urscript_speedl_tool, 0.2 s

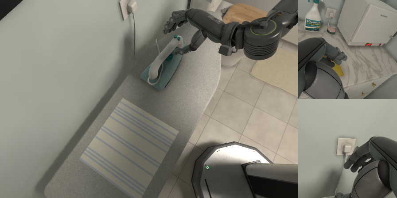R 60 465 367, -62 78 6, -41 -39 83, 56, tips 18 21 147, 25 94 149, 5 96 149, -15 97 145, -33 100 130. L -16 474 -657, -58 58 57, 65 -7 75, 114, tips 18 13 147, 25 -124 148, 5 -124 149, -15 -125 145, -33 -123 122. Camera 1577, -4 94 34, 100 4 0

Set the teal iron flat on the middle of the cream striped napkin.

speedl(in_tool([-0.082, -0.015, 0.044, -0.11, -0.06, -0.66]), a=5) # right
rq_move(114) # right
set_thumb([-0.001, -0.011, -0.001]) # right
set_index([0.000, 0.007, -0.001]) # right
set_middle([0.000, 0.006, 0.000]) # right
set_ring([0.000, 0.000, 0.000]) # right
set_little([0.000, 0.000, 0.000]) # right
speedl(in_tool([0.000, 0.000, 0.000, 0.00, 0.00, 0.00]), a=5) # left
rq_move(0) # left
set_thumb([0.000, 0.000, 0.000]) # left
set_index([0.000, 0.000, 0.000]) # left
set_middle([0.000, 0.000, 0.000]) # left
set_ring([0.000, 0.000, 0.000]) # left
set_little([0.000, 0.000, 0.000]) # left
